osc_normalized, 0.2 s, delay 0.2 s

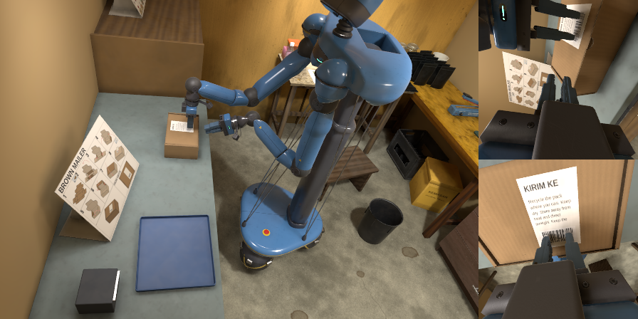R 605 -13 908, 1 0 -100, 10 -99 0, 25. L 515 59 945, 92 10 -37, -37 -4 -93, 13. Base. Camera 493 1324 1983, -9 -72 -69, -99 -2 16

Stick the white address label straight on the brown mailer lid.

[-0.002, -0.002, -0.032, 0.000, 0.000, 0.000, 0.47, 0.000, 0.000, 0.000, 0.000, 0.000, 0.000, 0.71, 0.000, 0.000, 0.000]
